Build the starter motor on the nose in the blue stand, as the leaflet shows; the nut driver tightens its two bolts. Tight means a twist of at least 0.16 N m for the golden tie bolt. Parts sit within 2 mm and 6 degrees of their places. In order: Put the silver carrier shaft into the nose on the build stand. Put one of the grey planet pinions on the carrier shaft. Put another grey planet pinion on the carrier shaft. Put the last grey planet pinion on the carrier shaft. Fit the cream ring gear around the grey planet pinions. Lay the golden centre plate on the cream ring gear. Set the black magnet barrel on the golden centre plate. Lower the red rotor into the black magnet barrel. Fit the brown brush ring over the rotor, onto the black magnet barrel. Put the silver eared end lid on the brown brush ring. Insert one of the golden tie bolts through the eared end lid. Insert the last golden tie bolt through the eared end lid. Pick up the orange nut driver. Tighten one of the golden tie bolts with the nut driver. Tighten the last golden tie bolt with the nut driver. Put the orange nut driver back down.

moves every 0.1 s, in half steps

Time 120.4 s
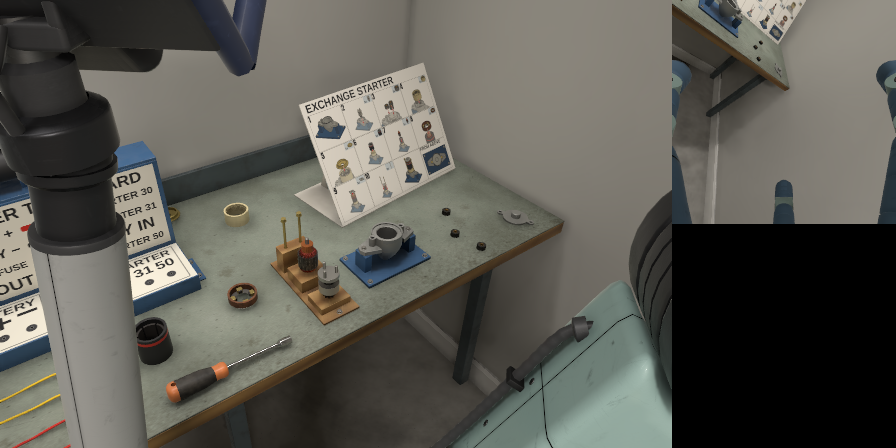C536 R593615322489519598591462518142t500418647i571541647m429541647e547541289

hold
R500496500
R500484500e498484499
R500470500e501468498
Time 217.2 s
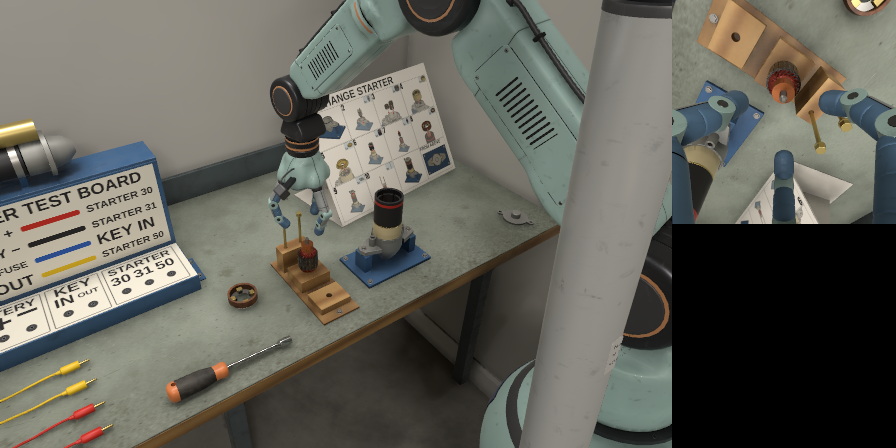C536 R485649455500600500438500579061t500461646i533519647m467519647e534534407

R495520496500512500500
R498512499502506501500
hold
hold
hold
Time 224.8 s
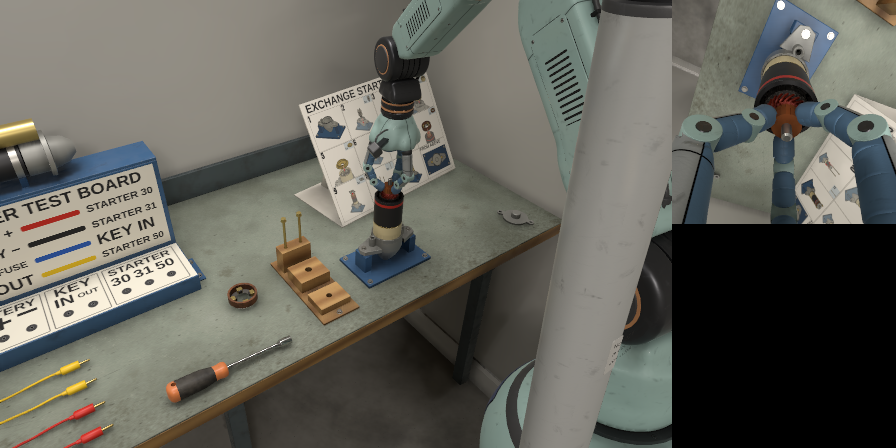C536 R527639471498600499447500585017t500485646i516509646m486508646e556524409

R500508500
R500508500
R500508500
R501506498
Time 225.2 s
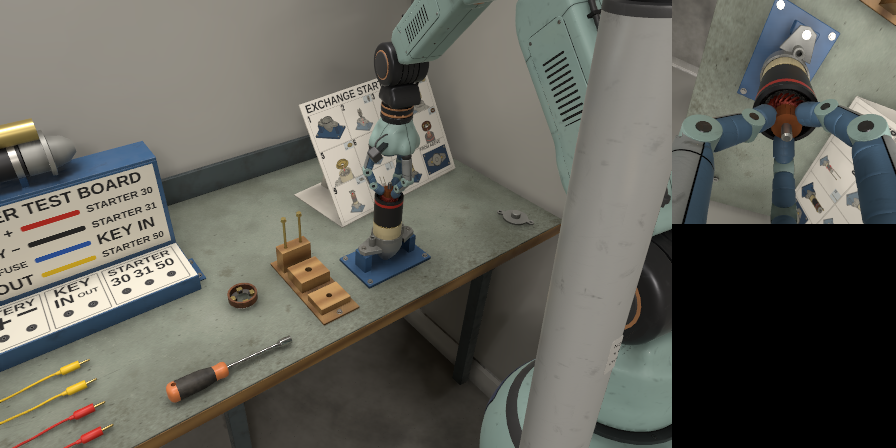C536 R527641471498600499447500585017t500485646i516509646m486508646e556525410

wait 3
Rt500510495i486490492m513493493
R500496500t500501500i499500500m501500500
R500490500t500498500i502501500m498501500
R500484500t500496500i503502500m497502500
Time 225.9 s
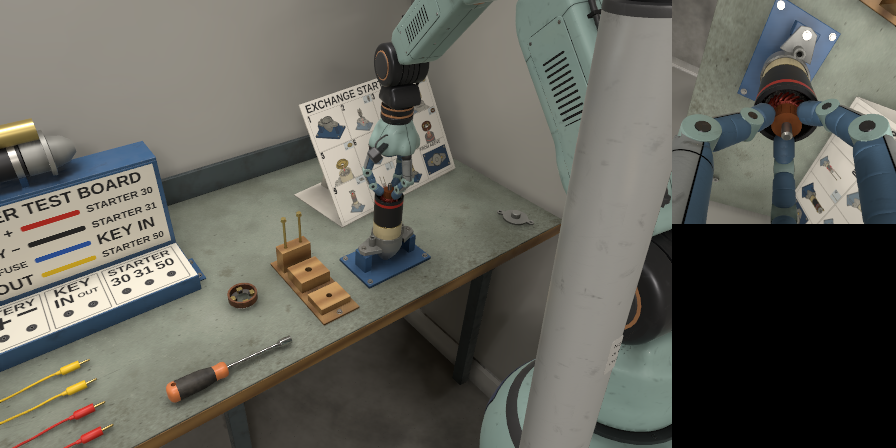C536 R527641471498600499447500585021t500483647i518511647m484509647e556525410

R500478500t500489499i508504499m491505499
R500474500t500477500i518510500m481511500
R500470500t500477500i518510500m480511500
R498468499502500501500
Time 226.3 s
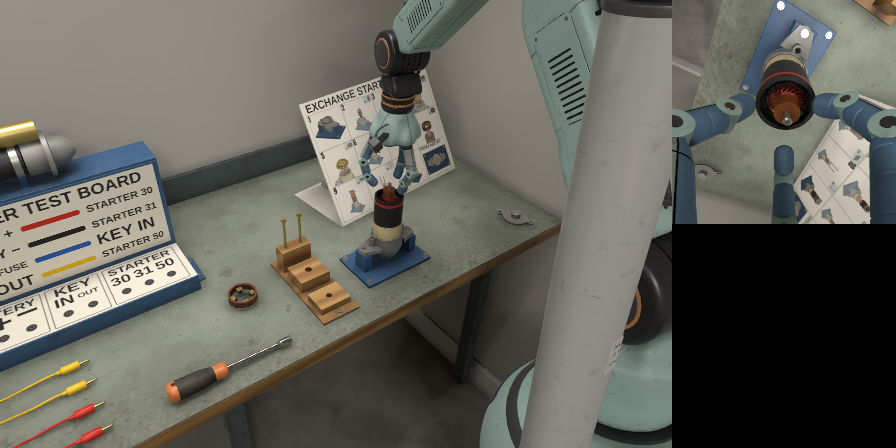C536 R527635471498600499447500585057t500462647i532518647m469518646e557522408

R481464492511498505500m493504500
R461462482520498510500
R438472471525496514500
R421490464526496518500
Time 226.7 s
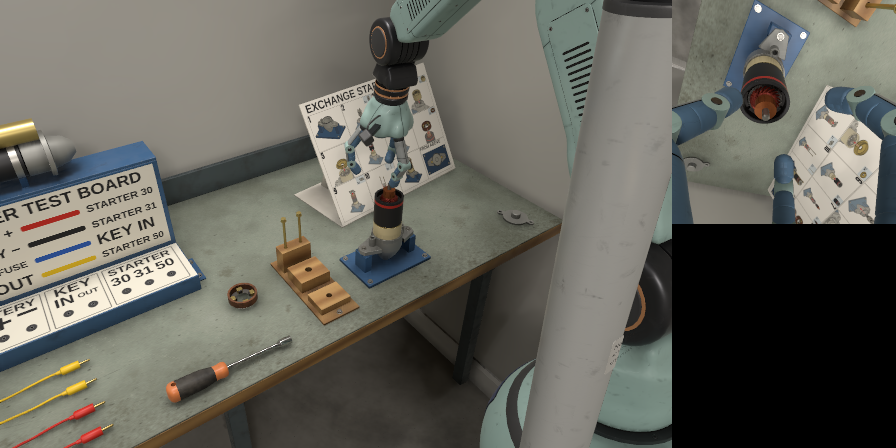C536 R519628468491599512446485583071t500456646i538522647m462521646e558516399

R411506461525496520500
R408516460523494519500
R406526459514494517500
R407532462505494512500
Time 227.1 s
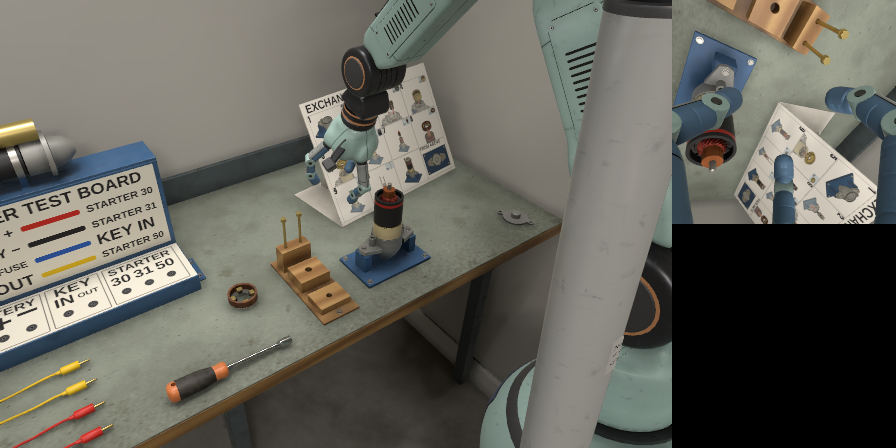C536 R502630461479594526446467578071t500456646i538522647m462522646e553515393

R408536464500494506500
R410540467495494503500
R414546466494494500500
R416550467494494500500
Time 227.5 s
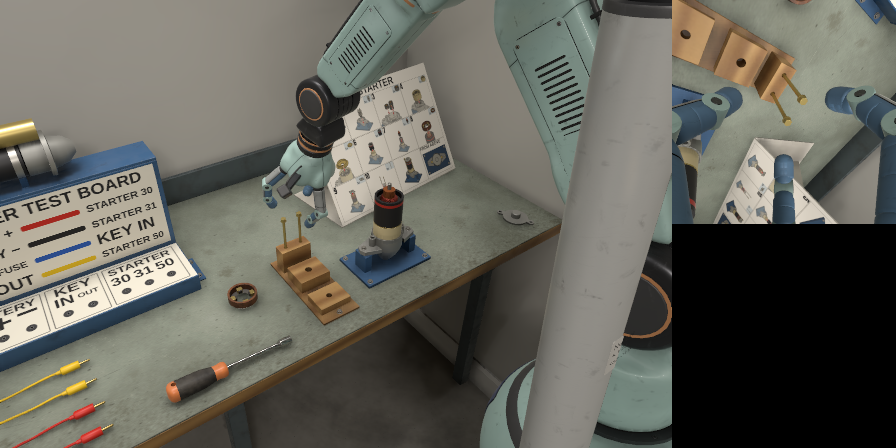C536 R480640452475594524444466576071t500456646i538522647m462522646e542521396

R418556467492494498500
R423560471490494493500
R427566472486494485500
R436570477483494480500
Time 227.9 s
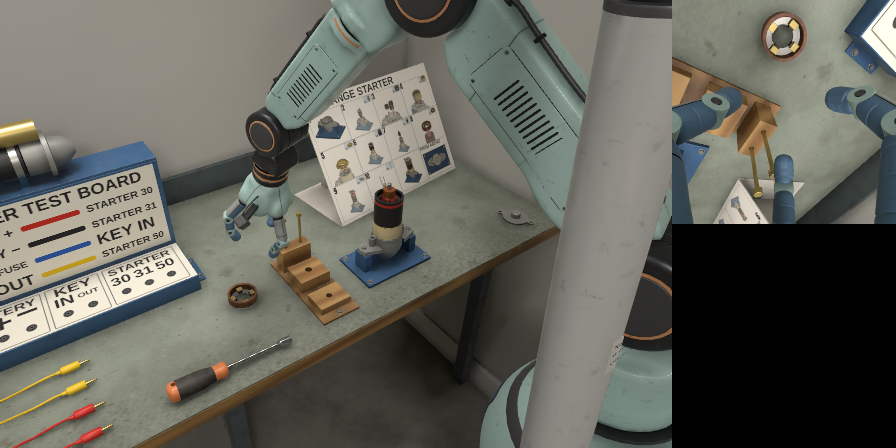C536 R463653445481597515439476575071t500456646i538522647m462522646e527534399

R449570481485496481500
R462566487487496481500
R475558493488496484500
R485552494491498487500
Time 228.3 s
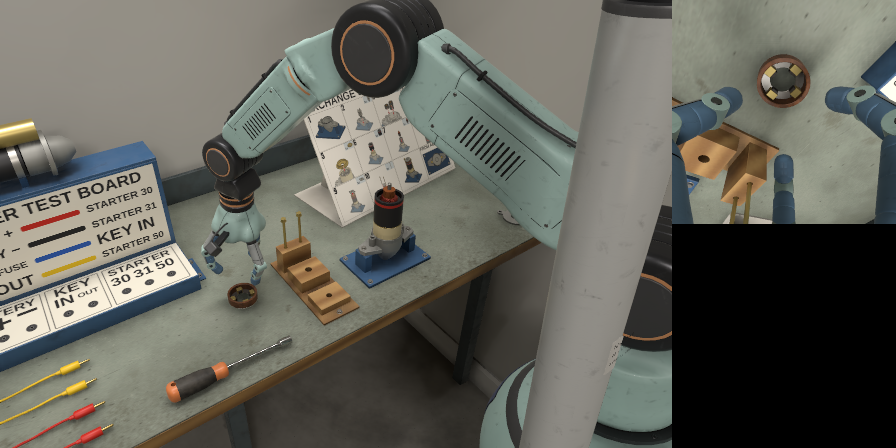C536 R454667442495600504434494575071t500456646i538522647m462522646e515551403

R490542497494498492500
R494532498495498494500
R500516500497500497500
R500504500
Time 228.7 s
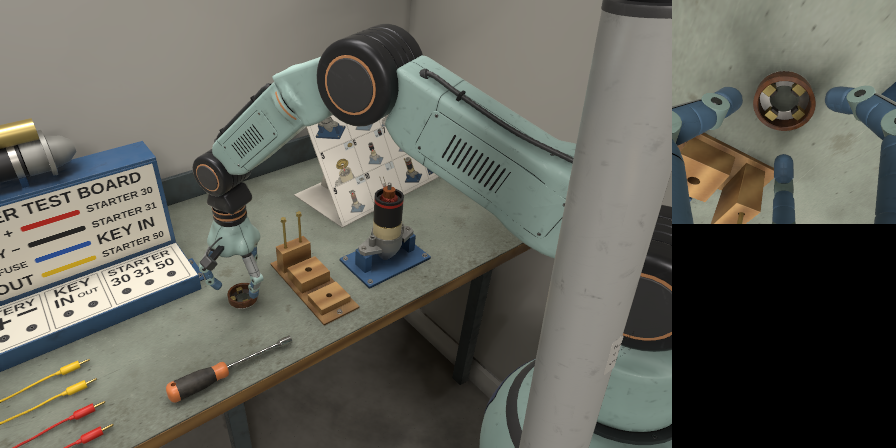C536 R453674441500600500433500575071t500456646i538522647m462522646e511559404

hold
hold
R500514500
R500528500
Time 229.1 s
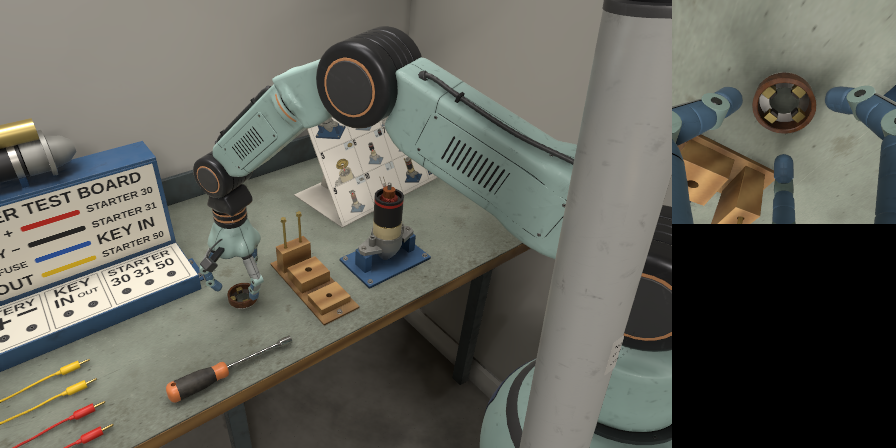C536 R453676441500600500434500575071t500456646i538522647m462522646e511560405

R500534500
R500532500
R500524500
R500518500
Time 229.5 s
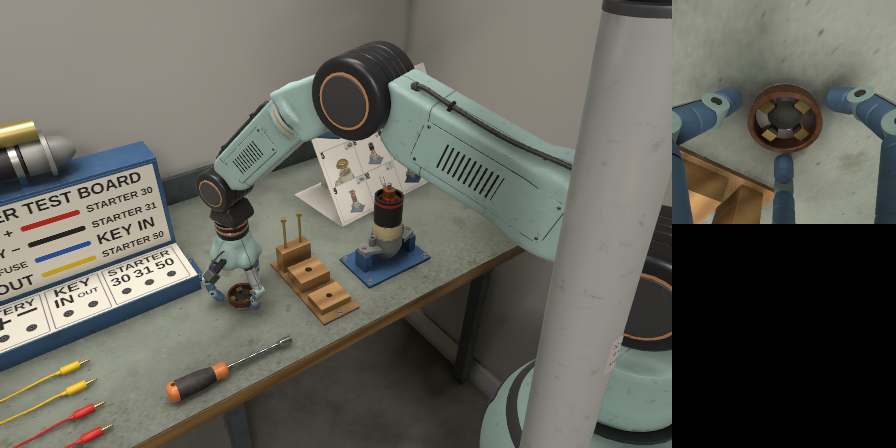C536 R453682441500600500434500575071t500456646i538522647m462522646e510565405

R500508500
hold
hold
Rt500505500i496498500m504498500
hold
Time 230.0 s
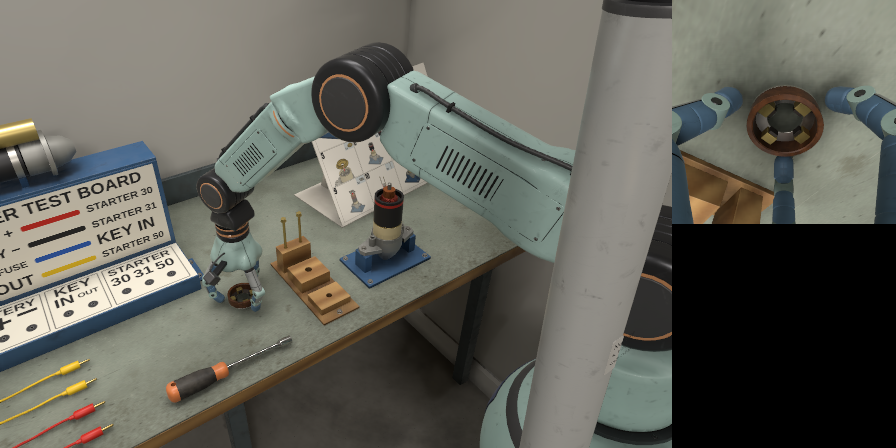C536 R453683441500600500434500575070t500457646i537522647m463521646e509565406

Rt500505500i496498500m504498500
Rt500505500i496497500m504498500
Rt500505500i496497500m504498500
Rt500505500i496497500m504498500
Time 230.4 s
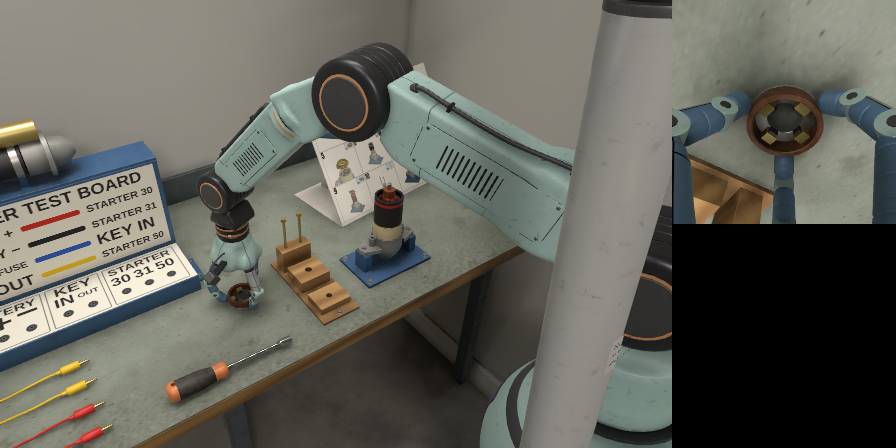C536 R453683441500600500434500575058t500464647i533518647m468519646e509565406

Rt500505500i499500500m504498500
Rt500503499i496498499m503498499
Rt500507498i489494497m510494497
Rt500512496i483490494m516490494
R500498500t500513496i482489494m517490494
R500482500i483490494
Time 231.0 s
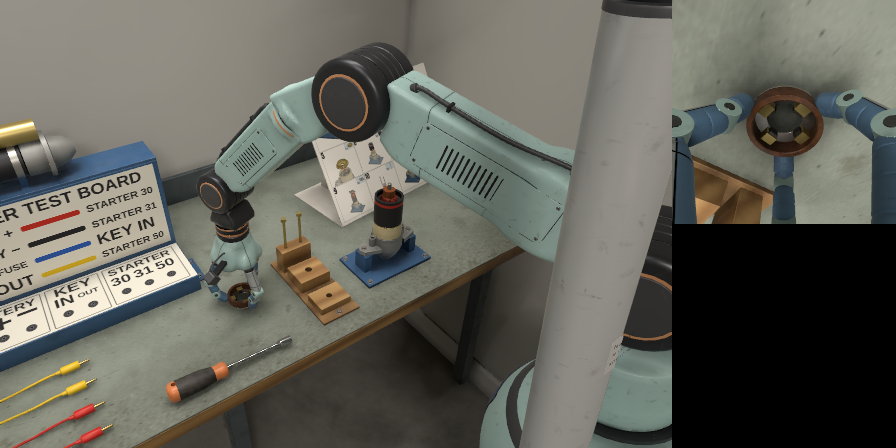C536 R453682441500600500434500575053t500466646i531517646m470517646e509565406

R502464501
R506442502500498500500
R513424506
R524410511501498498500
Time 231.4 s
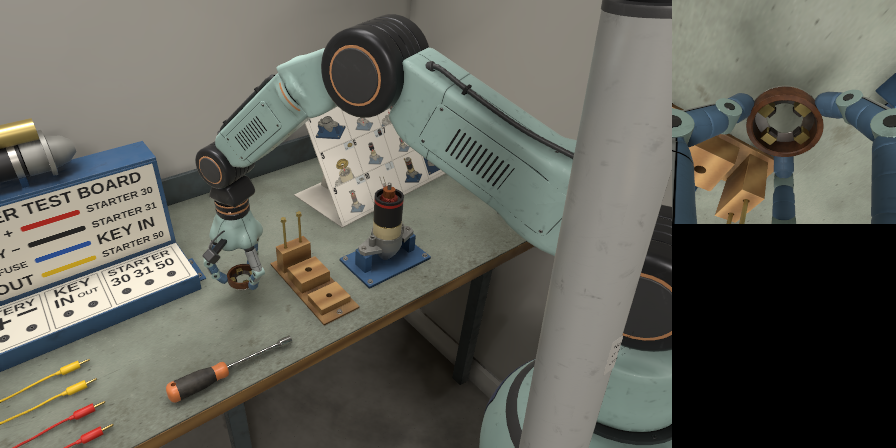C536 R455668442500600501433499574053t500466646i531517646m470517646e513556404

R535406515499496498500
R548408521498496499500
R561414526
R571422529500498500500
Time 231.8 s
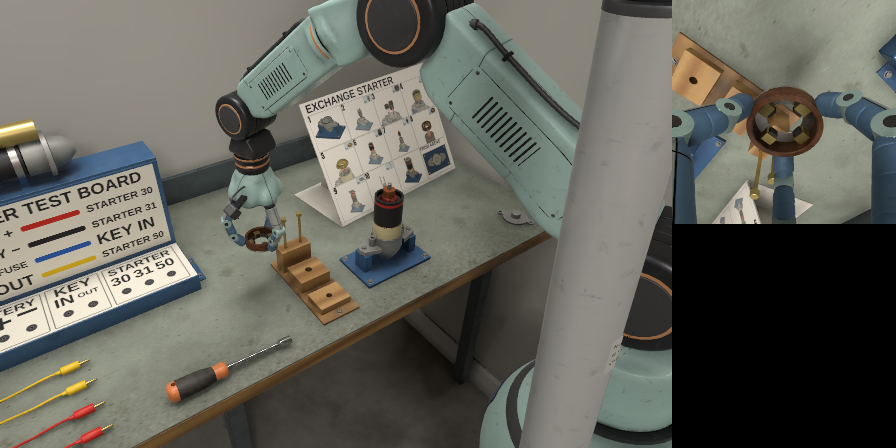C536 R467649447500600500431500572053t500466646i531517646m470517646e523541403

R576430531501496498500
R581436535
R587444536500498500500
R591454538498496499500
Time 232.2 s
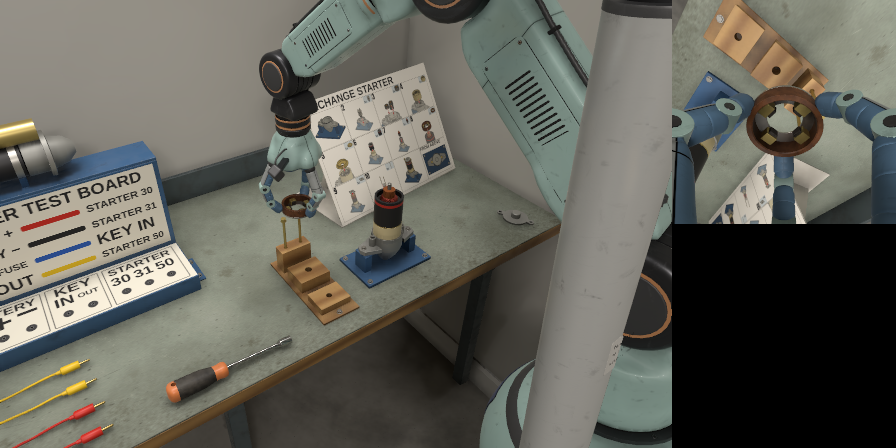C536 R482637453500600501430499571053t500466646i531517646m470517646e536529403

R593458538
R595466539501498498500
R597470539501498498500
R597478539501496498500
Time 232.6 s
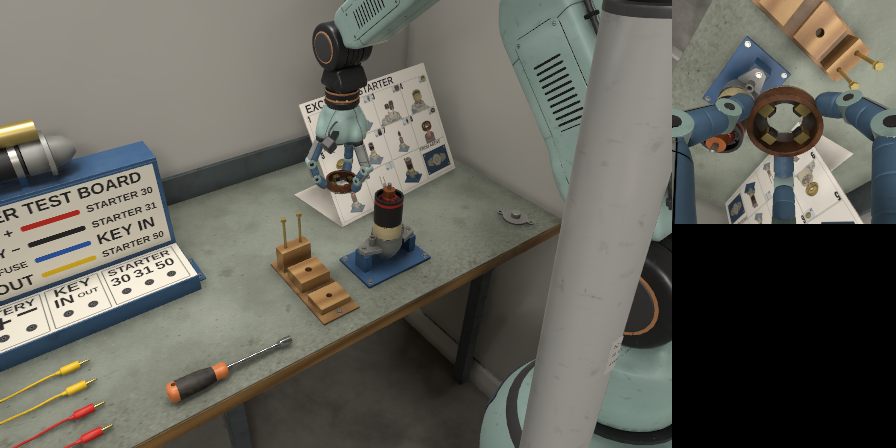C536 R503630462500600500428500569053t500466646i531517646m470517646e548523403

R595486539
R585496536501498498500
R574506530
R554520522500498500500
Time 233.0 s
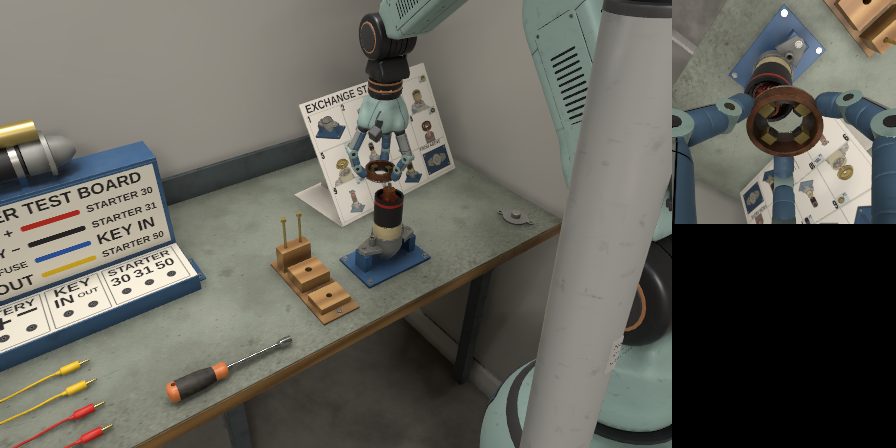C536 R522629469500600500427500568053t500466646i531517646m470517646e555521404

R535530515
R517532507
R506528502501500498500
R500516500
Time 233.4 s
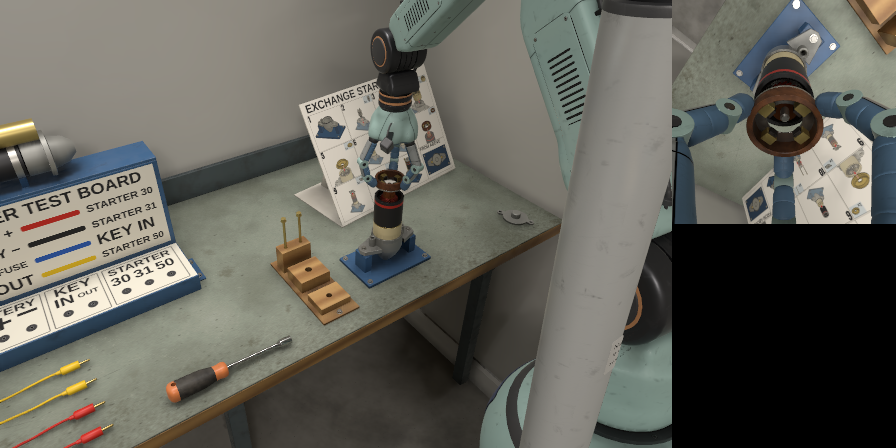C536 R527636471500600500426500567053t500466646i531517646m470517646e556523408

hold
hold
R500500500
R500502500
R502504501
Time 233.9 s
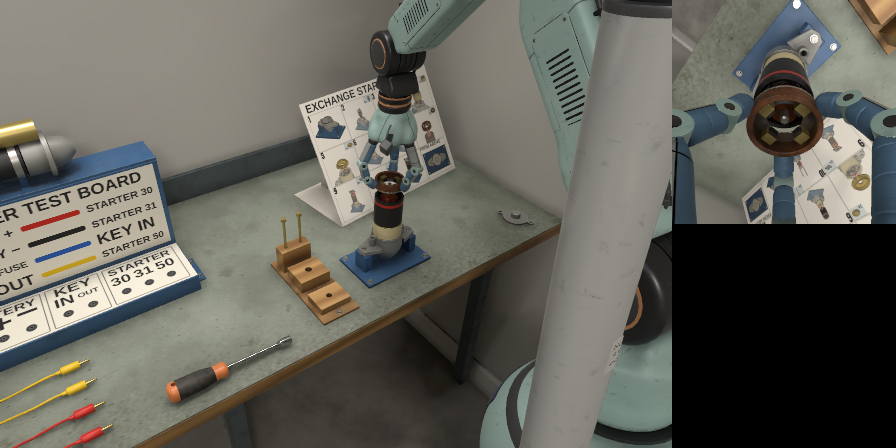C536 R527636471500600500426500567053t500466646i531517646m470517646e556523408

R502506501
R500508500
R500510500i484490494m517492495
R500510500
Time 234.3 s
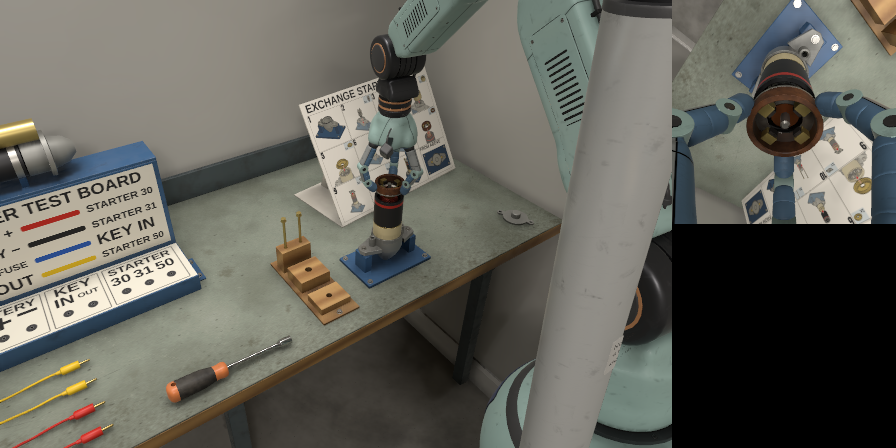C536 R527638472500600500426500567053t500466646i531517646m470518646e556524409

R501510498
R501510498
R500510500
R500510500
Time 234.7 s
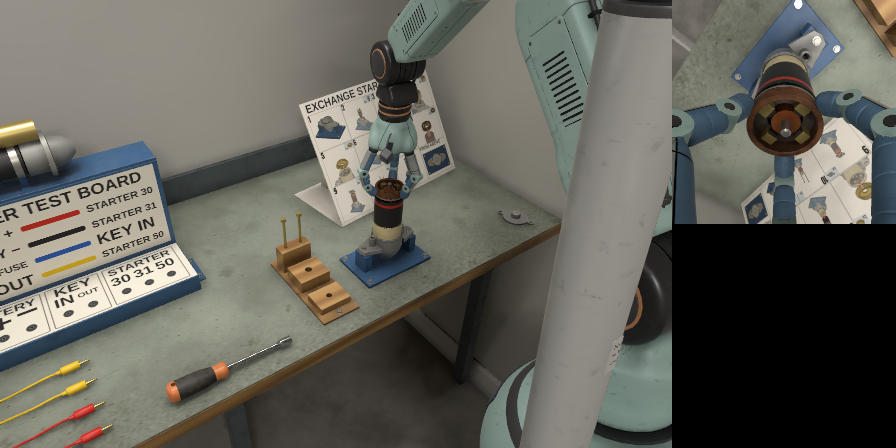C536 R527640471500600500426500567053t500466646i531517646m470518646e555524410

R500510500
R500510500
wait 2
R500500500t500510497i487493496m512493496
R500496500t500503499i495498499m504498499
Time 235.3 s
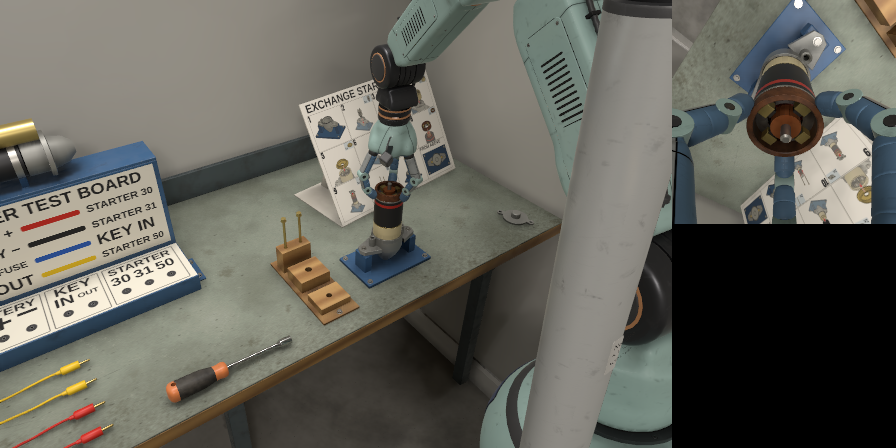C536 R527642471500600500426500567053t500466646i531517646m470518646e555525411

R500492500t500499500i501500500m499501500
R500488500t500497500i503501500m497502500
R500480500t500497500i503501500
R499474502m498501500
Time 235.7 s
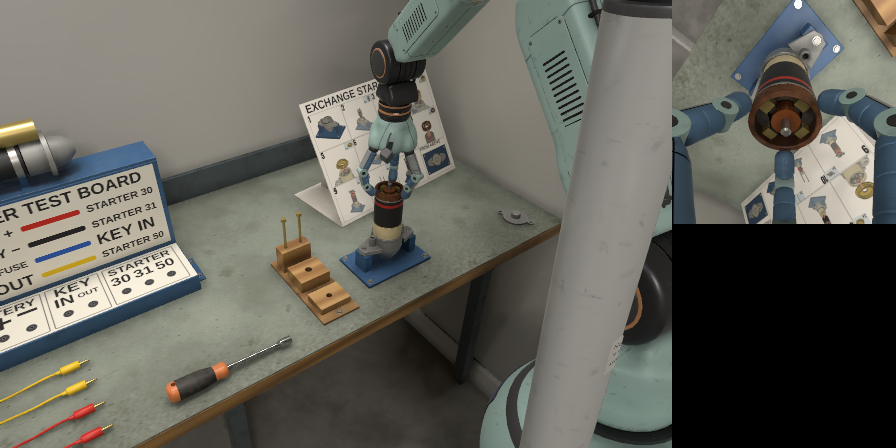C536 R527639471500600500426500567059t500463646i534518647m467519646e555524409

R502468501503500503500t500498500i501501500
R506464502507498504500i500501500
R522458509515498506500
R543458517522500509500t500499500
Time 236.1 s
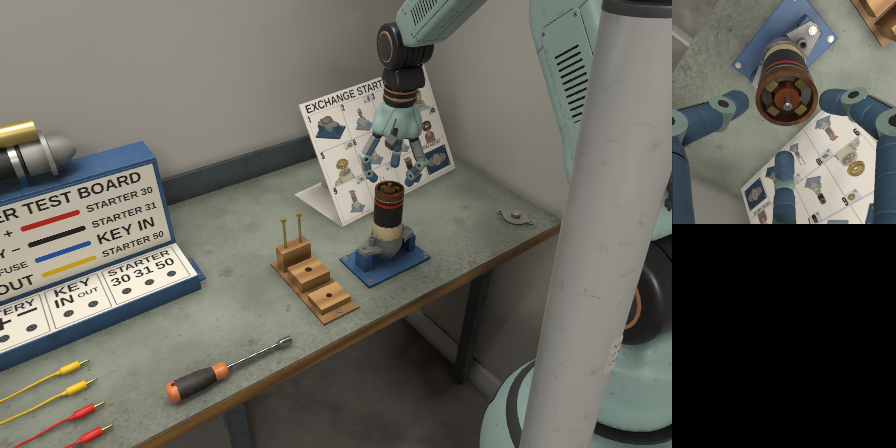C536 R528632472498600504426496567062t500461646i534519647m467520646e559519404

R567476528527502508500m499500500
R585500538529502507500
R594520543528500504500
R592532542525500499500
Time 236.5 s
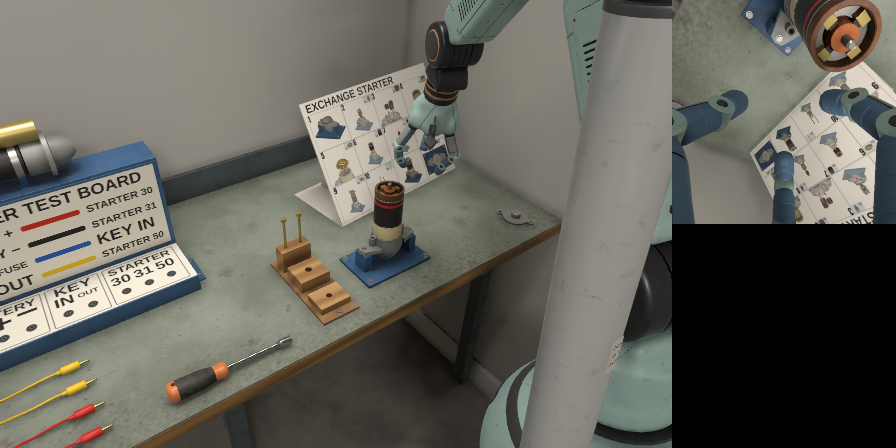C536 R545630481492596527427476564062t500461646i534519647m466520646e567515400

R588540541514502496500
R586544540504502493500
R586548540500502492500
R586550542498502493500
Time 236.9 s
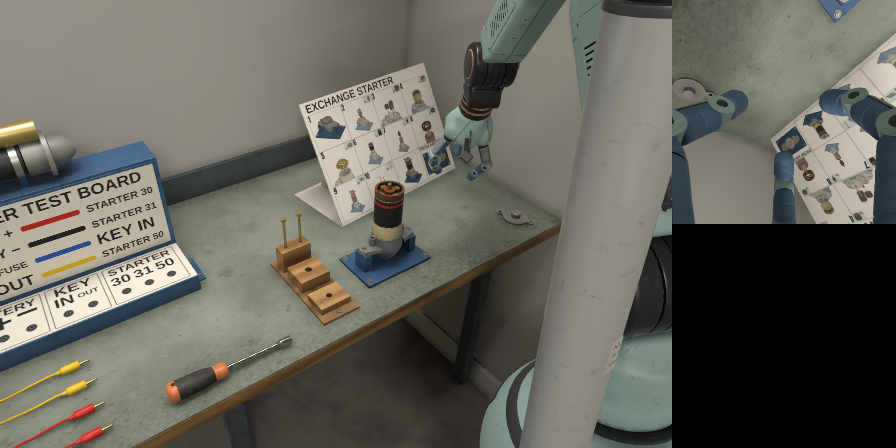C536 R564639490495595532427475563063t500461646i534519647m466520646e572519409

R584554540498500493500
R581556537498500493500
R578556538493502494500
R580558539489502495500
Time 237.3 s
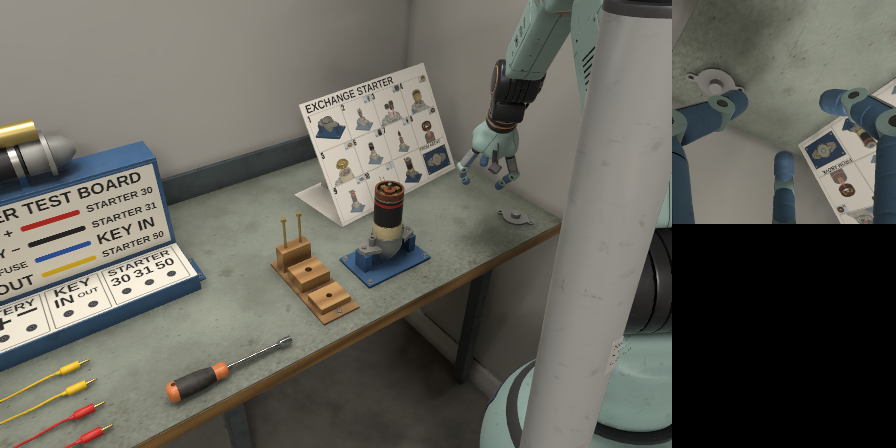C536 R582651499500596529426480564063t500461646i534519647m466520646e579529421

R578558538482500497500
R571556536480500498500
R564554531477500499500
R557550527479500500500
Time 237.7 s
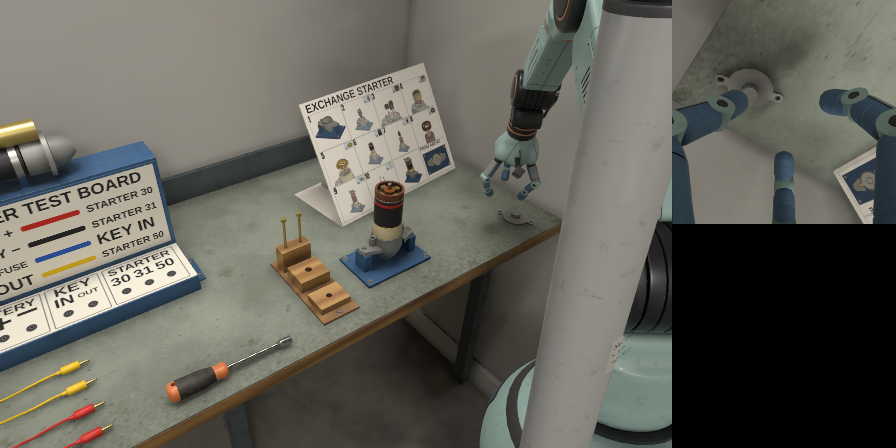C536 R598663506501599514426491566063t500461646i534519647m466520646e587544434

R545544524483500501500
R536538519485500500500
R526532512487500500500
R515524506491502502500
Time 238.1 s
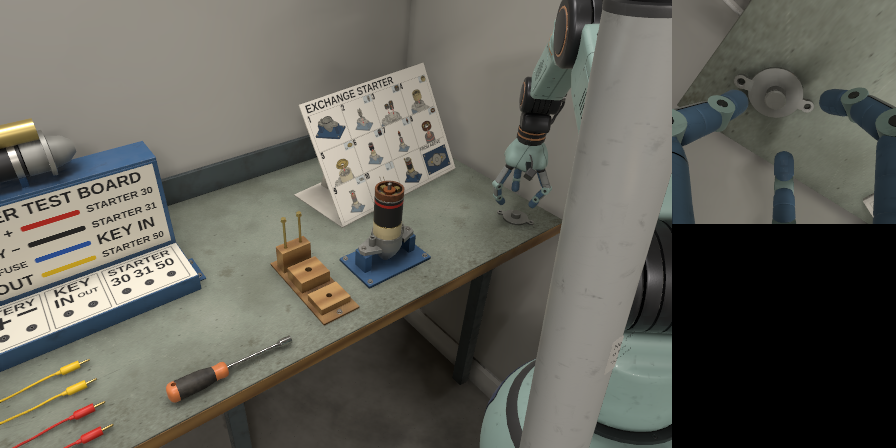C536 R606672510500600502425499567063t500461646i534519647m466520646e593558441

R507514504
hold
hold
hold
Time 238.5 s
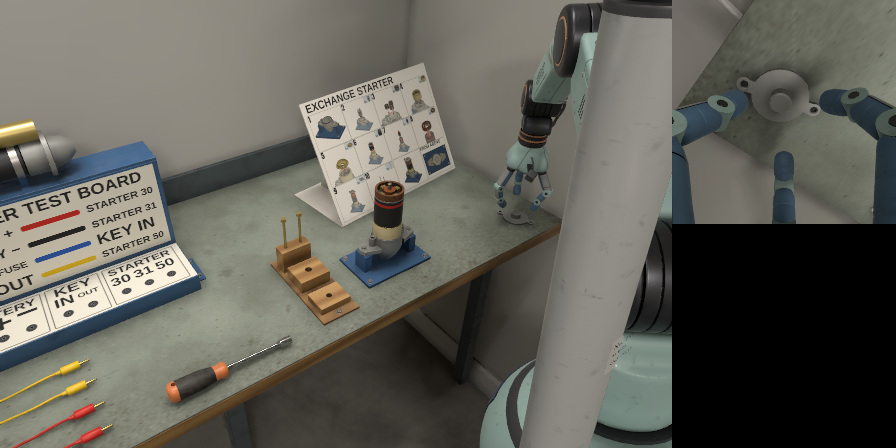C536 R607673511500600500426500567063t500461646i534519647m466520646e594561442

hold
hold
R498500501
hold
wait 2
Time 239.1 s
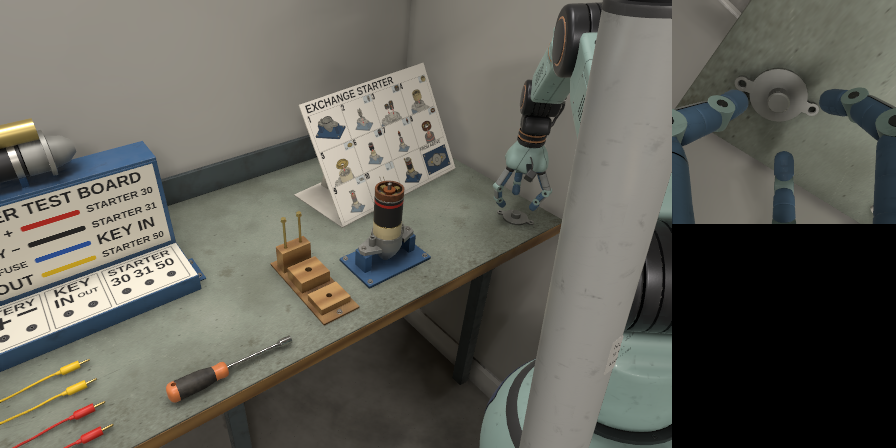C536 R607674511500600500426500567063t500461646i534519647m466520646e593561442

R504514499t500505500i496498500m504498500
R507528496
R506534495t500505500i496498500m504498500
R503530497t500505500i496498500m504498500
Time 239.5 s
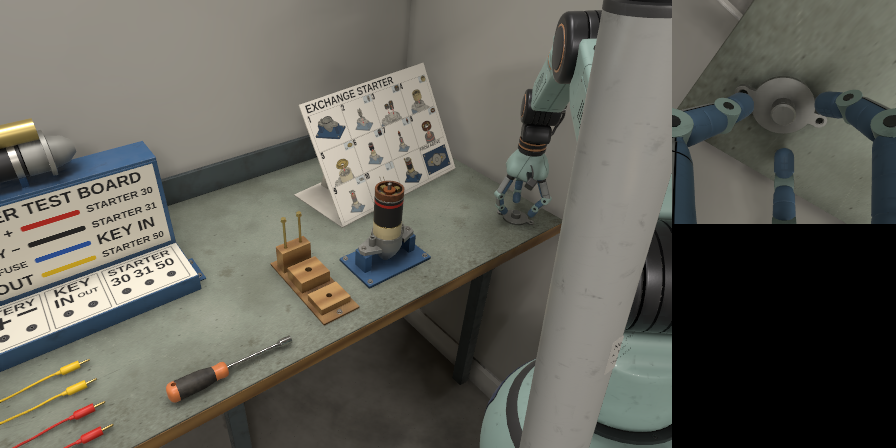C536 R608679510500600500426500567053t500466646i530517647m470518646e594564443

R502524499i496498500m504498500
R502516501t500506499i492496498m508495498
R500508500t500501500i498499500m502499500
hold
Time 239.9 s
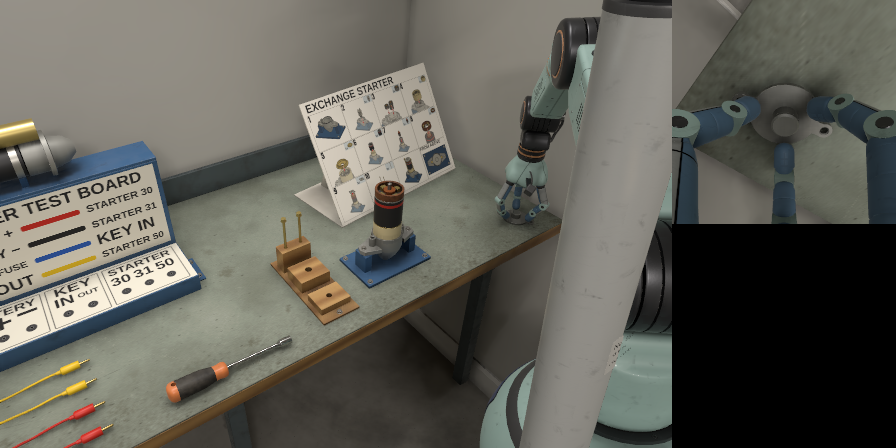C536 R608682510500600500426500567042t500470646i525515646m475515646e594566444

Ri502501501m498501501
hold
Rt500504500i496498500m503498500
hold
Rt500504500i496497500m504498500
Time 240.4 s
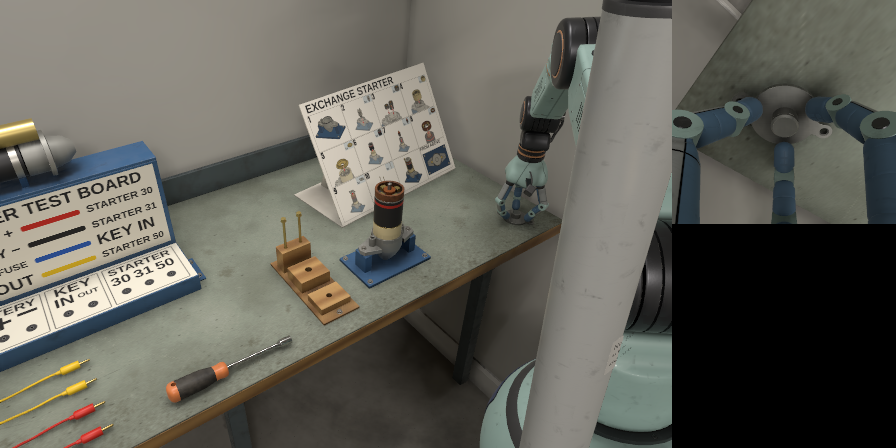C536 R608682510500600500426500567038t500473646i523514646m476514646e594566444

Rt500504500i496497500m504498500
Rt500504500i496498500m503498500
Rt500504500i496498500m504498500
Rt500504500i496498500m503498500
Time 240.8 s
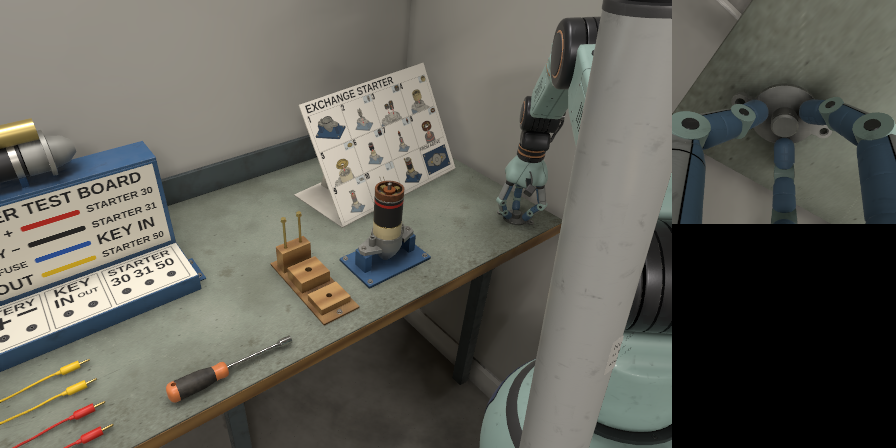C536 R608682510500600500426500567028t500478646i519511647m480512646e594566444

Rt500504500i496498500m504498500
Rt500504500i496498500m504498500
Rt500504500i496497500m504498500
Rt500504500i496497500m504498500
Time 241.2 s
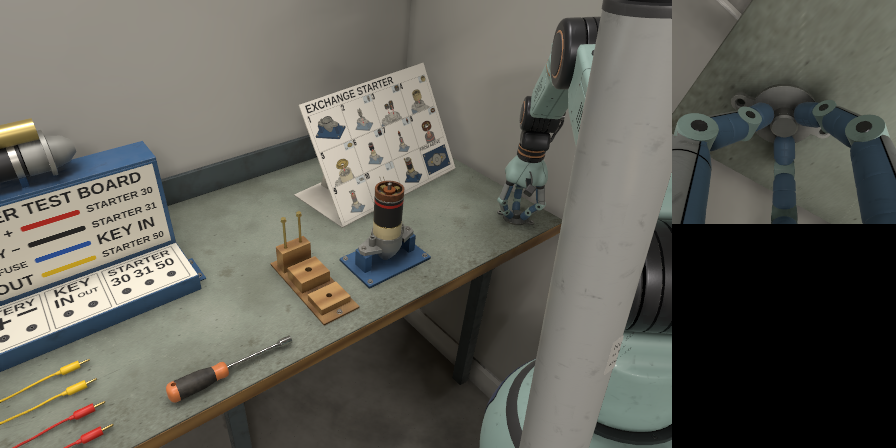C536 R608682510500600500426500567019t500483647i515509647m484510647e594566444

Rt500504500i499500500m501499500
Rt500505498i492496496m507496497
Rt500510494i485491491m514491492
R500498500t500515491i479488486m520488487
R498482499501496498500i480489487
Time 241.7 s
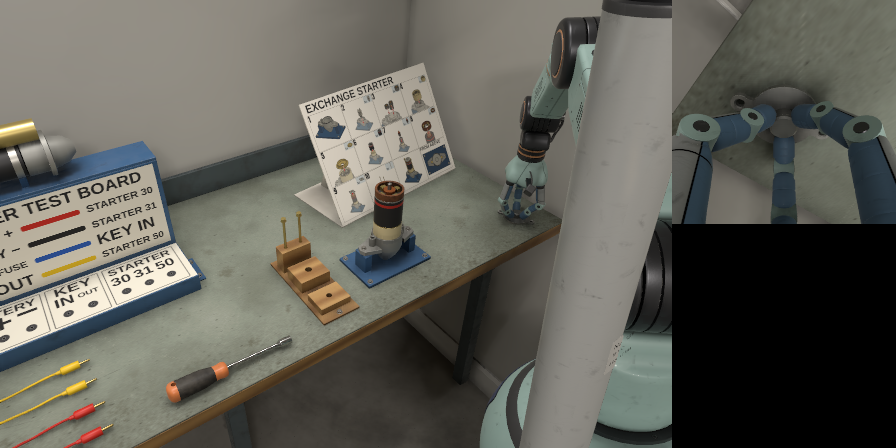C536 R608682510500600500426500567016t500484646i513508646m485509646e594566444

R494464498501492498500t500514493i481489488
R478446491500484500500i482489489
R461436482500478500500
R445426475500472500500
